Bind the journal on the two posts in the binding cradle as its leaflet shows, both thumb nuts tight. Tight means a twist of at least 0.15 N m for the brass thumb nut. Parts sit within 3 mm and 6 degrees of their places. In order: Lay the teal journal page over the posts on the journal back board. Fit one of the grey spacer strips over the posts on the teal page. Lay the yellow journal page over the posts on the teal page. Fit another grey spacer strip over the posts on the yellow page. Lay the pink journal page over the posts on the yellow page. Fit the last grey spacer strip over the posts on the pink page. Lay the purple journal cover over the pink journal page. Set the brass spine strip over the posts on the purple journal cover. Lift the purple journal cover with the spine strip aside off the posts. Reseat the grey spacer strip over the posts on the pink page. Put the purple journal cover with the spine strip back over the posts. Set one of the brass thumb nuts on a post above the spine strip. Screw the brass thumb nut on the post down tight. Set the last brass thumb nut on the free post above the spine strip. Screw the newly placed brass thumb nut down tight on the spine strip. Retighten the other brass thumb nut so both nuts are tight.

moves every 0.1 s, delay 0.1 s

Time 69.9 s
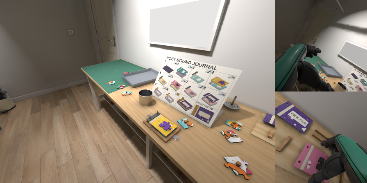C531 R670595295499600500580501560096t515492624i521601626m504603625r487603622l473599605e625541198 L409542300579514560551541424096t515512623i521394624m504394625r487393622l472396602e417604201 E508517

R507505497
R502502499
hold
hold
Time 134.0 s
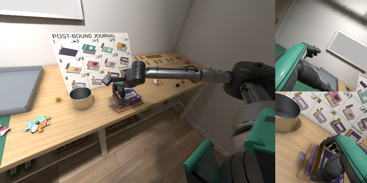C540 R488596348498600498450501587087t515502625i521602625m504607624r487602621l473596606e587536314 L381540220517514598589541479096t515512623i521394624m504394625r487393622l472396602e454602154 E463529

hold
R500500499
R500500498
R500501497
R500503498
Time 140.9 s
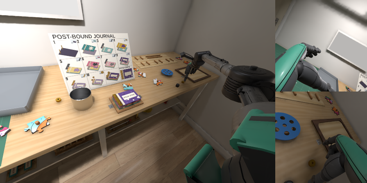C540 R603596421500600500537500593072t515488623i515606623m506544575r490540567l479539561e587539314 L380540220517514598589541479096t515512623i521394624m504394625r487393622l472396602e454602154 E463529

Rr500500499l500500499
hold
hold
hold
hold
Rl500500501
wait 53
Ri501500500m499500506r500499502
Ri503500500m499506525r499499519l501497507
Ri505500501m498531545r498513543l500503530
Rm500554542r497551552l496531547
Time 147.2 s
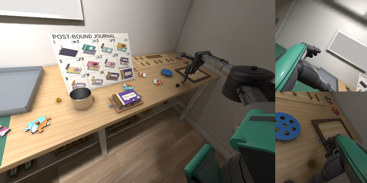C540 R603596421500600500536500593073t515488623i518606624m504545591r490538578l479537565e587539314 L380541220517514598589541479096t515512623i521394624m504394625r487393622l472396602e454602154 E463529

Ri501498501m500550525r498565535l493565534
Rm498530505r500545513l494556514
Rm499516500r501520499l496531496
Rr500509498l499512495
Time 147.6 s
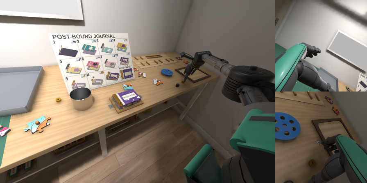C540 R603596421500600500536500593096t515488623i521606624m505598625r488599623l473596607e587539314 L380540220517514598589541479096t515512623i521394624m504394625r487393622l472396602e454602154 E463529

Rl499507496
Rl499506497
R499493499r500502500l499504498
R499482499
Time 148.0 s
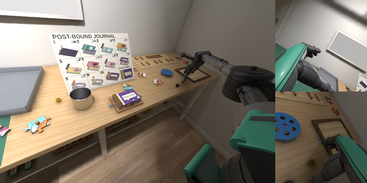C540 R603596421500600500536500593096t515488623i521606624m504606626r488606621l472602603e587539314 L380541220517514598589541479096t515512623i521394624m504394625r487393622l472396602e454602154 E463529

R491479494501498500500
R480484486504495499500
R471489480506493499500
R463492475507491499500
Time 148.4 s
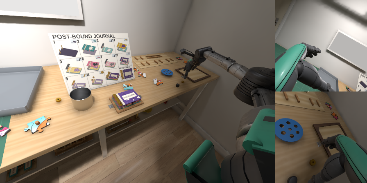C540 R598589418502600504532495595096t515488623i521606624m504606626r488607622l472604602e594537309 L381541220517514598589541479096t515512623i521394624m504394625r487393622l472396602e454602154 E463529

R455494470508489499500
R450495467509487498500e524508469
R449495467510487498500e519508473
R450495467510487499500e514508477
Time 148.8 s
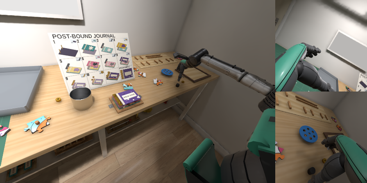C540 R579586406503598518517482597096t515488623i521606624m504606626r488607622l472604602e606539296 L381540220517514598589541479096t515512623i521394624m504394625r487393622l472396602e454602154 E463529

R450495467509487499500e512505479
R451496467508487499500e508505485
R451497467507487499500e505503489
R450498468505487498500e502502495
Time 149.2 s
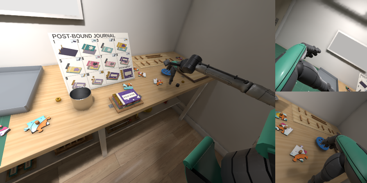C540 R559583393502595532499468595096t515488623i521606624m504606626r488607622l472604602e611541287 L381540220517514598589541479096t515512623i521394624m504394625r487393622l472396602e454602154 E463529

R450499469502487498500e499500501
R451502469498487498500e496499507
R452502470495487498500e494497512
R452504470492487498500
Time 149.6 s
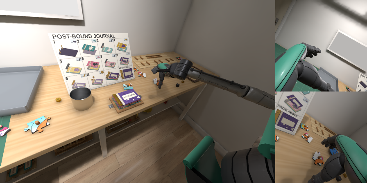C540 R538583380499594534480467592096t515488623i521606624m504606626r488607622l472604602e612542287 L381540220517514598589541479096t515512623i521394624m504394625r487393622l472396602e454602154 E463529

R451506470490487498500
R451506471488487498500
R452507471487487497500
R452507472487488497500
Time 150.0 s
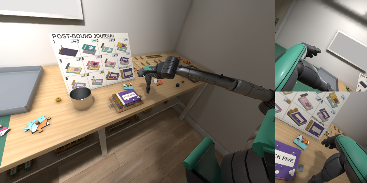C540 R518586367497598519462481591096t515488623i521606624m504606626r488607622l472604602e606539295 L381540220517514598589541479096t515512623i521394624m504394625r487393622l472396602e454602154 E463529

R453507472487488497500
R459507476489490498500
R468508481492493499500
R480508487496496499500e486496512
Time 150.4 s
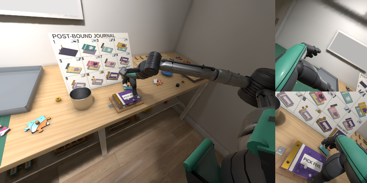C540 R499589356499600502448498585096t515488623i521606624m504606626r488607622l472604602e596536307 L381540220517514598589541479096t515512623i521394624m504394625r487393622l472396602e454602154 E463529

R489508492499498500500e490496507
R495505497
R498502499
hold
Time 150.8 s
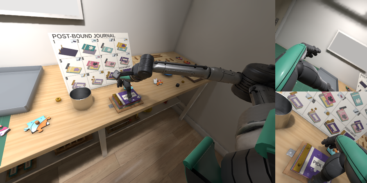C540 R495592353500600500446500584096t515488623i521606624m504606626r488607622l472604602e591535311 L381540220517514598589541479096t515512623i521394624m504394625r487393622l472396602e454602154 E463529

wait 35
R501506499500499500500
R502513499500498500500
R503517499
R502516500500499500500
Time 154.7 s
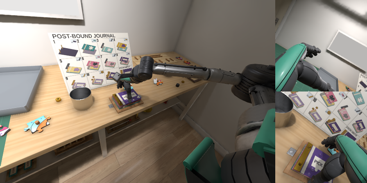C540 R495594353500600500445500583096t515488623i521606624m504606626r488607622l472604602e592536310 L381540220517514598589541479096t515512623i521394624m504394625r487393622l472396602e454602154 E463529

R501513500
R500509499
hold
R500501500
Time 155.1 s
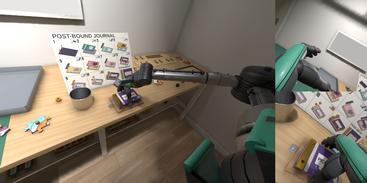C540 R495600353500600500444500583096t515488623i521606624m504606626r488607622l472604602e592537310 L381540220517514598589541479096t515512623i521394624m504394625r487393622l472396602e454602154 E463529

hold
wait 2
Rt500510501i500491501m500495499r500494500l500496502
Rm500489499r500489500l501492504
Ri500493501m500489500r500489500l501492504
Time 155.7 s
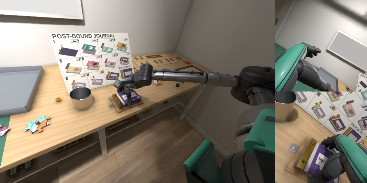C540 R495600353500600500444500583094t515493624i521600625m504603625r488603622l472602604e592537311 L381540220517514598589541479096t515512623i521394624m504394625r487393622l472396602e454602154 E463529

Ri501500500m500494500r500495500
Rt500508501i500496501m500500501r500499500l500496502
Rt499517501i500491501m500498500r500499500
Rt500524501i500487501m500496500r500498500
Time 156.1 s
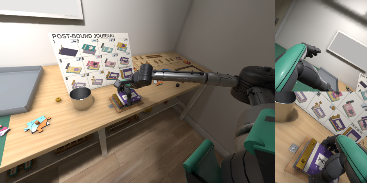C540 R495600353500600500444500583087t516496624i521598625m504598625r488597621l472595607e592537311 L381540220517514598589541479096t515512623i521394624m504394625r487393622l472396602e454602154 E463529

Rt500521501i500488501m500495500r500497501
Rt500520501m500494500l500499500
Rt500517501i500490501m500495500
Rt500516501i500491501r500498500
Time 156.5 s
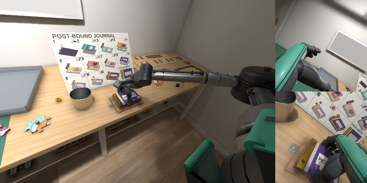C540 R495600353500600500444500583085t515498624i521597625m504598625r488597622l473593608e592537311 L381540220517514598589541479096t515512623i521394624m504394625r487393622l472396602e454602154 E463529

Rt500514501i499492501m500496500r500499500
Rt500513501
Rt500512501i500493501m500497500
R500498500
R500496500t500512501
R500495500
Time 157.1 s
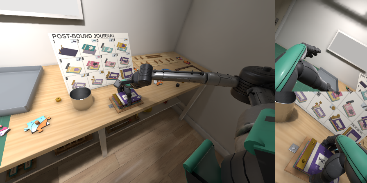C540 R495600353500600500444500583085t515497624i521597625m504598625r488598622l472593608e592537311 L381540220517514598589541479096t515512623i521394624m504394625r487393622l472396602e454602154 E463529

R500494500t500511501
R500493500
R500492500
R500492499
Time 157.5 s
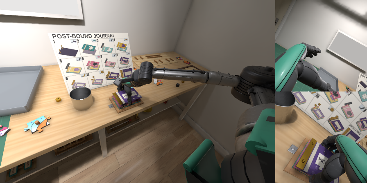C540 R495598353500600500444500583086t515497624i521597625m504598625r488598622l472593608e592536310 L381540220517514598589541479096t515512623i521394624m504394625r487393622l472396602e454602154 E463529

R500493499
R500494500
R500495500
hold
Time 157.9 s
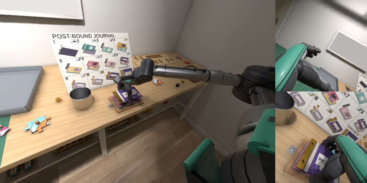C540 R495595353500600500444500583086t515497624i521597625m504598625r488598622l472593608e592536310 L381540220517514598589541479096t515512623i521394624m504394625r487393622l472396602e454602154 E463529

hold
R500500500
hold
R503500502
R509500506
R515501509
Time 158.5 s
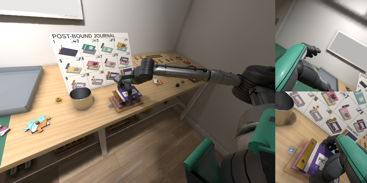C540 R496595353500600500444500583086t515497624i521597625m504598625r488598622l472593608e592536310 L381540220517514598589541479096t515512623i521394624m504394625r487393622l472396602e454602154 E463529

R518503511
R518504512
R517504512
R514503509
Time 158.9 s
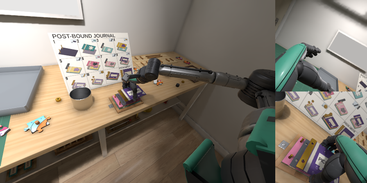C540 R502596357500600500444500583086t515497624i521597625m504598625r488598622l472593608e596537306 L381540220517514598589541479096t515512623i521394624m504394625r487393622l472396602e454602154 E463529

R511502507
R507501504
R503500502
hold
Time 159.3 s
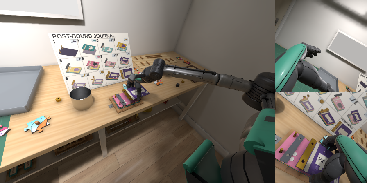C540 R507597360500600500444500583086t515497624i521597625m504598625r488598622l472593608e599538304 L381540220517514598589541479096t515512623i521394624m504394625r487393622l472396602e454602154 E463529

R500499500
hold
R500500499
R500503499
R500505500
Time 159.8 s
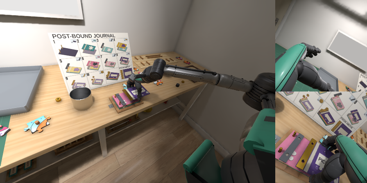C540 R507597360500600500444500583086t515497624i521597625m504598625r488598622l472593608e599538304 L381540220517514598589541479096t515512623i521394624m504394625r487393622l472396602e454602154 E463529

R500506500
R500505500
R500505500
R500505500t501512501i499493501
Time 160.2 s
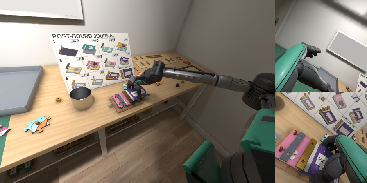C540 R507600361500600500444500583086t515497624i521597625m504598625r488598622l472593608e599538304 L381540220517514598589541479096t515512623i521394624m504394625r487393622l472396602e454602154 E463529

hold
R500499500
hold
hold
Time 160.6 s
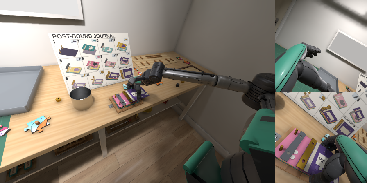C540 R507600361500600500444500583085t516497624i520598625m504598625r488598622l472593608e598538305 L381540220517514598589541479096t515512623i521394624m504394625r487393622l472396602e454602154 E463529

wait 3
Rt500510501i500494501m500498500l500499501
R501500499t500504500i500498500m500499500r500499500l500500501
Rt500499500i500501500m500501500r500501500
Rt500499500i500501500m500501500l500501499
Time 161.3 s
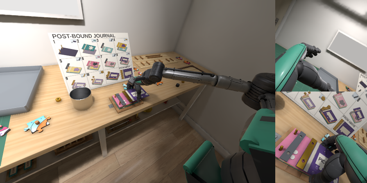C540 R507600361500600500444500583086t516497624i520598625m504598625r488598622l472593608e598538305 L381540220517514598589541479096t515512623i521394624m504394625r487393622l472396602e454602154 E463529

Rt500498500i500501500m500502500r500502500l500504499
Rt500498500i500502500m500502500r500503500l500505498
Rt500495500i500504500m500504500r500505500l500507497
Rt500492499i500506499m500507500r500506500l500510495
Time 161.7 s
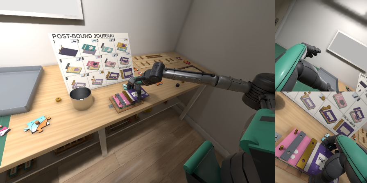C540 R507601360500600500444500583091t516495624i520600624m504600625r487600622l473594607e599538304 L381540220517514598589541479096t515512623i521394624m504394625r487393622l472396602e454602154 E463529

Rt499494499m500505500r500505500l499510495
hold
Rl500502499
Rt500501500
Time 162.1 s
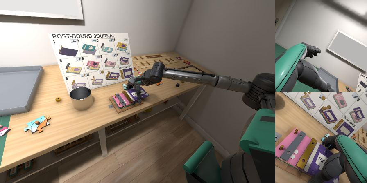C540 R507601360500600500444500583096t515487623i520606624m504606625r487606622l472605602e599538304 L381540220517514598589541479096t515512623i521394624m504394625r487393622l472396602e454602154 E463529

hold
hold
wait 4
R499500500
R494500496500501500500
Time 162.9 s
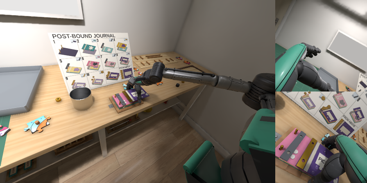C540 R507601360500600500444500583096t515488623i520606624m504606625r487607622l472605602e599538304 L381540220517514598589541479096t515512623i521394624m504394625r487393622l472396602e454602154 E463529

R486500491499502500500
R480500487499502500500
R477500485500503500500
R478500485500503500500
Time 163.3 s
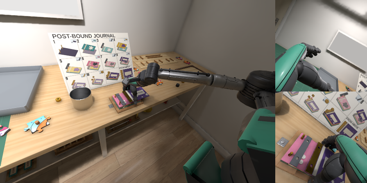C540 R501601356500600499446501584096t515488623i520606624m504606625r487607622l472605602e596538307 L381540220517514598589541479096t515512623i521394624m504394625r487393622l472396602e454602154 E463529

R479500485500503500500
R483500488500503500500
R487500492
R493500495
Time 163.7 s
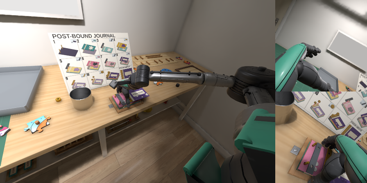C540 R493601351500600499450500587096t515488623i520606624m504606625r487607622l472605602e590538312 L381540220517514598589541479096t515512623i521394624m504394625r487393622l472396602e454602154 E463529

hold
R500499500
hold
hold
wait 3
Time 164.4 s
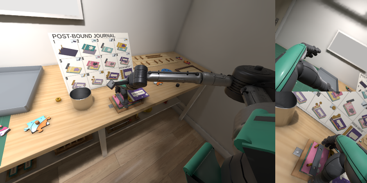C540 R492601350499600499450500587096t515488623i520606624m504606625r487607622l472605602e588538313 L381540220517514598589541479096t515512623i521394624m504394625r487393622l472396602e454602154 E463529

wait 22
Rt502508502i501495502m500503500r500505499l499502499
Rt502512502i501493502
Rt502511502m500503500
Rt501510501i500495501r500501499
Rt502512501i500493502
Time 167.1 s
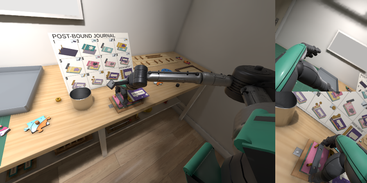C540 R492601350499600499450500587092t517498625i521601625m504609625r487611621l471607601e588538313 L381540220517514598589541479096t515512623i521394624m504394625r487393622l472396602e454602154 E463529

Rt502514501
Rt502512501
hold
Ri500491502
Rt500510501
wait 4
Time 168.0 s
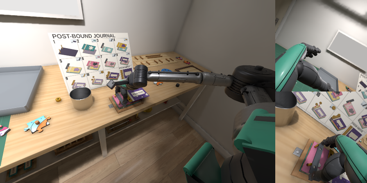C540 R492601350499600499450500587090t518501625i522601625m504609625r487611620l471607601e588538313 L381540220517514598589541479096t515512623i521394624m504394625r487393622l472396602e454602154 E463529

R499501500
hold
R500501500
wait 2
R500500500
R500498500
R500496500
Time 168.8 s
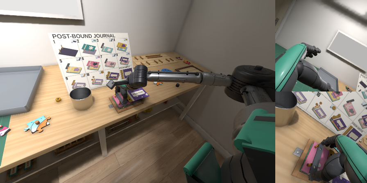C540 R492601350499600499450500586090t517501625i522601625m504609625r487611620l471607601e588538313 L381540220517514598589541479096t515512623i521394624m504394625r487393622l472396602e454602154 E463529

R500495500
hold
hold
hold
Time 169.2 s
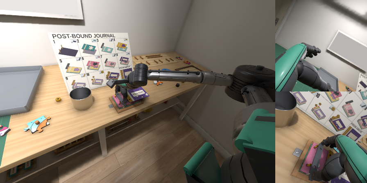C540 R492599350499600499450500587090t517501625i522601625m504609625r487611620l471607601e588537313 L381540220517514598589541479096t515512623i521394624m504394625r487393622l472396602e454602154 E463529

R500492500
R499486499
R497485497498500501500
R495490495497500502500
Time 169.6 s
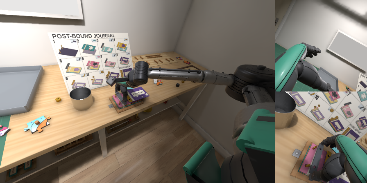C540 R492596350499600499450500586090t517501625i522601625m504609625r487611620l471607601e589537313 L381540220517514598589541479096t515512623i521394624m504394625r487393622l472396602e454602154 E463529

R493494495497500503500
R494498495497500503500
R497500497
hold
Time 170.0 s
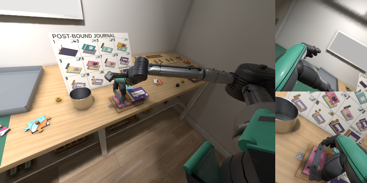C540 R489594348496600495450502586090t517501625i522601625m504609625r487611620l471607601e588537313 L381540220517514598589541479096t515512623i521394624m504394625r487393622l472396602e454602154 E463529

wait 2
R499500500
R499501500500501500500
R499503500
R500505500
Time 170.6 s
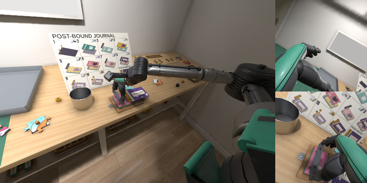C540 R489594348495600494450502587090t517501625i522601625m504609625r487611620l471607601e588537313 L381540220517514598589541479096t515512623i521394624m504394625r487393622l472396602e454602154 E463529

R500506499
R500506499
R500505500
R500505500
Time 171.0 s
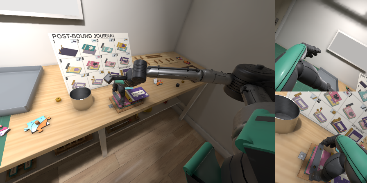C540 R489597347495600494450503587090t517501625i522601625m504609625r487611620l471607601e588537313 L381540220517514598589541479096t515512623i521394624m504394625r487393622l472396602e454602154 E463529

R500505500e498497501
R500506500
R500505500
R500506499
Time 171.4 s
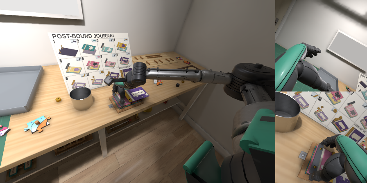C540 R489599348495600495451502587090t517501625i522601625m504609625r487611620l471607601e587537314 L381540220517514598589541479096t515512623i521394624m504394625r487393622l472396602e454602154 E463529

R500504500
R500502500
hold
hold
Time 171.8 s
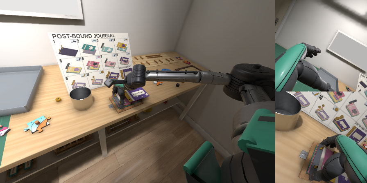C540 R489601348495600495450502587090t517501625i522601625m504609625r487611620l471607601e587537314 L381540220517514598589541479096t515512623i521394624m504394625r487393622l472396602e454602154 E463529

Rt500506501i500495501
Rt500501500i500499500
Rt500499500i500501500
Rt500498500i500501500
Rt500498500i500501500
R499500501t500497500i500502499
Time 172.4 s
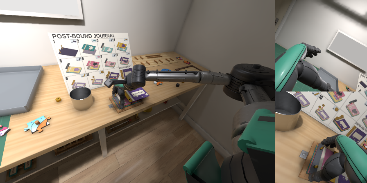C540 R489601348495600495450502587093t517499625i522603625m504609625r487611620l471607601e587537314 L381540220517514598589541479096t515512623i521394624m504394625r487393622l472396602e454602154 E463529

R499500502t500497500
R500500502t499493499i499502499m500498500r500498501l500499501
R506499505501499499500t499493498r500497501
R513499509t499494498m500498500r500497501l501498501
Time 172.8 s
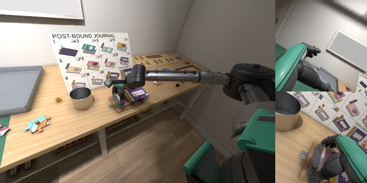C540 R488601348496600495450503587096t517493625i522606624m504609625r487610621l471606601e587537314 L381540220517514598589541479096t515512623i521394624m504394625r487393622l472396602e454602154 E463529

R519499512502499499500t499497499r500498501
R521500513502498499500m500499500r500498500
R522500514502498499500r500499500
R521500514502499499500
